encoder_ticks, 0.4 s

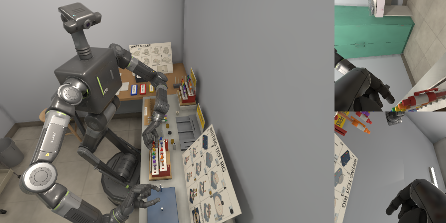R joints 39 72 -84 68 -136 -84 139, 458 -430 234, 97 21 16, -26 87 42, 9, tips 15 30 124, 16 64 125, 6 44 74, -10 41 66, -21 39 60. L joints 49 16 -75 97 84 -43 -100, 350 -165 158, 43 -62 -65, 81 59 -3, 9, tips 15 -30 125, 15 -64 126, 6 -43 74, -10 -40 66, -21 -39 60. Torso joints 384. Base. Camera 599 -689 928, -21 71 -67, 97 25 -4
2488,2864,1089,2827,497,1098,3627,9,15,30,124,16,64,125,6,44,74,-10,41,66,-21,39,60,2606,2235,1193,3154,3009,1556,906,9,15,-30,125,15,-64,126,6,-43,74,-10,-40,66,-21,-39,60,384,0,0,2048

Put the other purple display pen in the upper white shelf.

2488,2864,1089,2827,497,1098,3627,10,15,30,124,15,65,125,6,44,73,-10,41,66,-21,39,60,2621,2311,1236,3235,3061,1544,1077,9,15,-30,125,15,-64,126,6,-43,74,-10,-40,66,-21,-39,60,384,0,0,2048
